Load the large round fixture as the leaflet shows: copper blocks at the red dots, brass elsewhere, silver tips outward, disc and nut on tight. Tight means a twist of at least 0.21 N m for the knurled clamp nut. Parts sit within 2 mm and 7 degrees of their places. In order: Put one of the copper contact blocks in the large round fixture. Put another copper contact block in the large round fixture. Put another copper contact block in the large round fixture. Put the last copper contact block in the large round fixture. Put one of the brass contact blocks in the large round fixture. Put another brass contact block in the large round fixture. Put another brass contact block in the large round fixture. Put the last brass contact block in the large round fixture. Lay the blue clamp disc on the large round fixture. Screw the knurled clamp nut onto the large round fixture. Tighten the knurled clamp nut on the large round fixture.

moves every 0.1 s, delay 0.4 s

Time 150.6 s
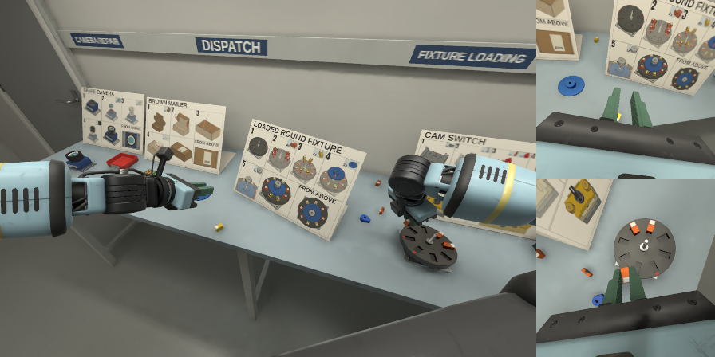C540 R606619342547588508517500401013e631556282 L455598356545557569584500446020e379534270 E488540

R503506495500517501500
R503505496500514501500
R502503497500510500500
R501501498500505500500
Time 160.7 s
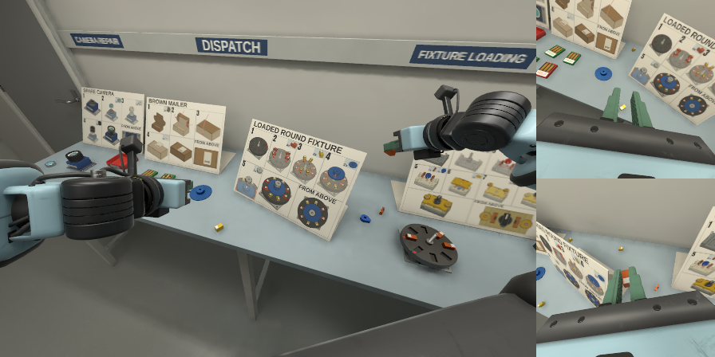C540 R579568365488564576599500515013e638546268 L448580340507557582600500491020e375533264 E488540

R455522492503499501500
R457527492
R460531493502500501500
R462533493502500501500e471513529
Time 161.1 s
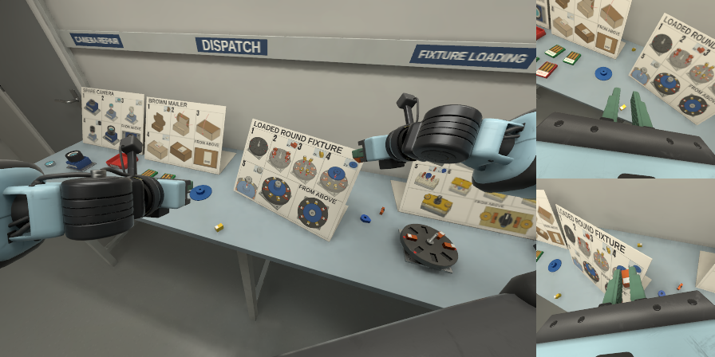C540 R557571361483562576598500521013e632545280 L448580340507557582600500491020e375533264 E488540

R464536492502501500500
R467536493502501500500
R474531494502500501500
R482524495
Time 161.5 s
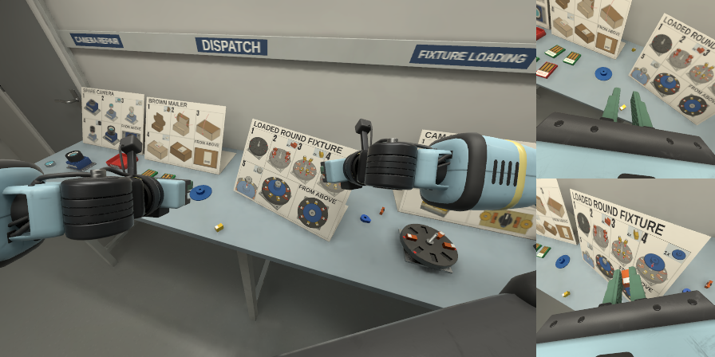C540 R537583358482559578598500522013e621549294 L448580340507557582600500492020e375533264 E488540

R491513497
hold
R500500500
hold
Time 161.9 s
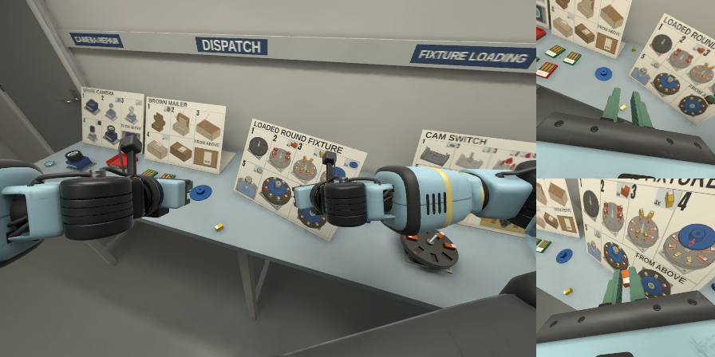C540 R523598355483557580598500521013e609557304 L448580339507557582600500492020e375533264 E488540

hold
B501501496
B502504488
B504506479
B505509471
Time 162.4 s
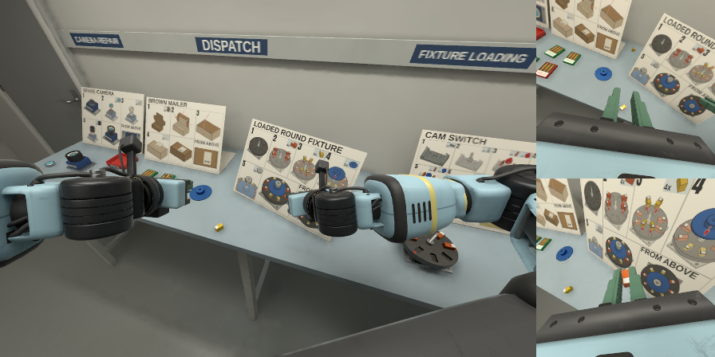C540 R521601354482557580598500521013e606559305 L448580339507557582600500491020e375533264 E488540

B507512463
B509514456
B510515449
B511517443
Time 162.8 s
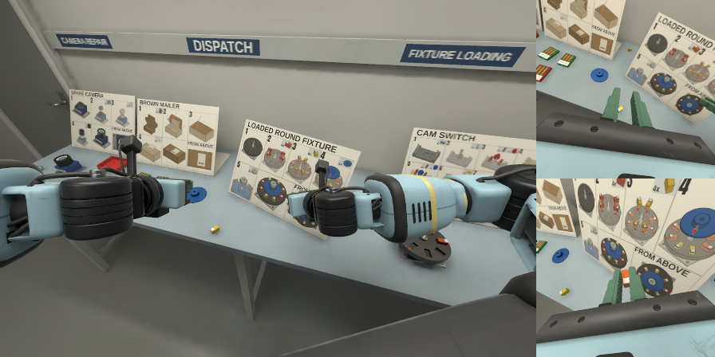C540 R521601355482557580598500521013e606559307 L448579339507557582600500491020e375533263 E488540

R500500500500501500500 B512519437
R500500500 B514521432
B515522428
B515523424
